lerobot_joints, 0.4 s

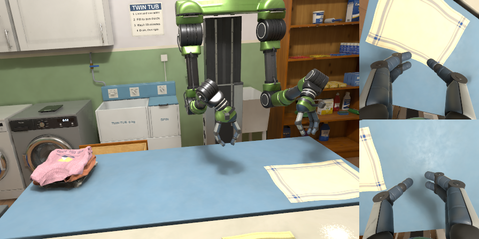R joints -2 4 117 40 -99 106, 523 -137 1022, 25 0 -97, -9 -100 -2, 24, tips 0 -21 145, 12 20 146, -12 20 146. L joints 11 1 122 43 -98 109, 510 222 1031, 25 0 -97, 32 -94 8, 31, tips 0 25 145, 12 -23 146, -12 -23 147. Torso joints 722. Base. Camera 1507 -405 1458, -95 7 -31, 9 99 -6
{"right_j1.pos": -1.9, "right_j2.pos": 4.4, "right_j3.pos": 116.8, "right_j4.pos": 39.6, "right_j5.pos": -98.7, "right_j6.pos": 105.9, "right_grip.pos": 19, "right_thumb_x.pos": 0.0, "right_thumb_y.pos": -21.2, "right_thumb_z.pos": 144.9, "right_index_x.pos": 11.5, "right_index_y.pos": 19.7, "right_index_z.pos": 146.5, "right_middle_x.pos": -11.5, "right_middle_y.pos": 19.7, "right_middle_z.pos": 146.2, "left_j1.pos": 10.8, "left_j2.pos": 1.2, "left_j3.pos": 121.6, "left_j4.pos": 42.6, "left_j5.pos": -98.0, "left_j6.pos": 109.3, "left_grip.pos": 25, "left_thumb_x.pos": 0.0, "left_thumb_y.pos": 24.8, "left_thumb_z.pos": 144.9, "left_index_x.pos": 11.5, "left_index_y.pos": -23.4, "left_index_z.pos": 146.5, "left_middle_x.pos": -11.5, "left_middle_y.pos": -23.3, "left_middle_z.pos": 146.8, "t1.pos": 722.3, "forward.pos": 0.0, "left.pos": 0.0, "turn_left.pos": 0.0}

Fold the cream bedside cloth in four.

{"right_j1.pos": -1.7, "right_j2.pos": 4.3, "right_j3.pos": 116.8, "right_j4.pos": 39.7, "right_j5.pos": -98.7, "right_j6.pos": 105.8, "right_grip.pos": 19, "right_thumb_x.pos": 0.0, "right_thumb_y.pos": -21.3, "right_thumb_z.pos": 144.8, "right_index_x.pos": 11.5, "right_index_y.pos": 19.5, "right_index_z.pos": 146.4, "right_middle_x.pos": -11.5, "right_middle_y.pos": 19.7, "right_middle_z.pos": 146.1, "left_j1.pos": 10.7, "left_j2.pos": 1.1, "left_j3.pos": 121.7, "left_j4.pos": 42.5, "left_j5.pos": -97.9, "left_j6.pos": 109.3, "left_grip.pos": 25, "left_thumb_x.pos": 0.0, "left_thumb_y.pos": 25.3, "left_thumb_z.pos": 144.9, "left_index_x.pos": 11.5, "left_index_y.pos": -23.2, "left_index_z.pos": 146.7, "left_middle_x.pos": -11.5, "left_middle_y.pos": -24.0, "left_middle_z.pos": 146.9, "t1.pos": 722.3, "forward.pos": 23.5, "left.pos": 24.2, "turn_left.pos": 0.0}
